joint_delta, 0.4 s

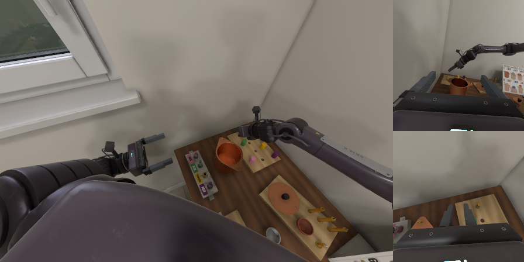R joints 72 34 -90 93 -37 -24 -86, 602 -8 156, 52 41 -75, 62 -79 0, 24. L joints -53 3 49 137 -67 38 -154, 291 230 285, 73 -69 4, -69 -72 11, 110. Torso joints 795. Base. Camera 121 31 698, 55 25 -80, 41 -91 0

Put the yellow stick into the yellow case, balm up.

R472452476301579628382500 L499500500500500501499500 B500500500
